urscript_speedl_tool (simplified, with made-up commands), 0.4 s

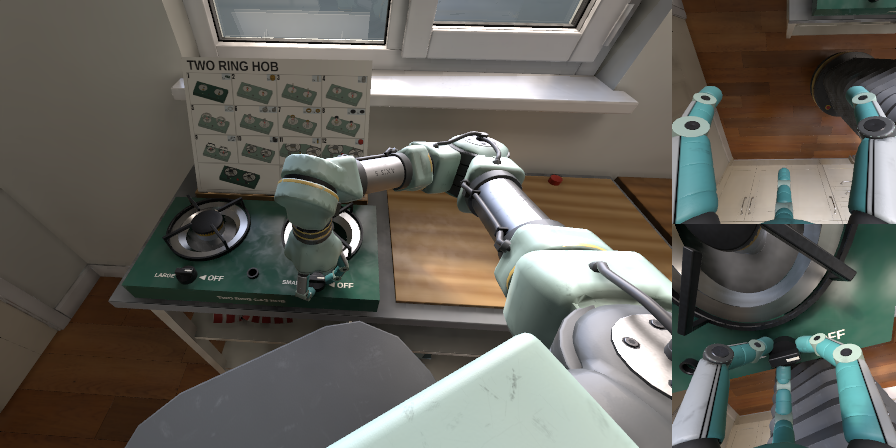R -38 489 286, -2 100 0, 62 1 -79, 29, tips 0 -22 145, 20 11 145, -20 11 145. L -502 276 121, 0 100 0, 90 0 43, 142, tips 0 82 147, 71 -41 147, -71 -41 147. Base. Head -25 49. Camera 562, 0 75 66, 100 0 0

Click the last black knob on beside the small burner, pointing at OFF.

right: speedl(in_tool([-0.001, -0.002, -0.033, 0.00, 0.00, 0.00]), a=5)
right: rq_move(229)
right: set_thumb([0.000, 0.000, 0.000])
right: set_index([0.000, 0.000, 0.000])
right: set_middle([0.000, 0.000, 0.000])
left: speedl(in_tool([0.002, 0.000, 0.001, 0.00, 0.00, 0.00]), a=5)
left: rq_move(0)
left: set_thumb([0.000, 0.000, 0.000])
left: set_index([0.000, 0.000, 0.000])
left: set_middle([0.000, 0.000, 0.000])
set_base([0.000, 0.000, 0.000])
set_head([0.00, 0.00])
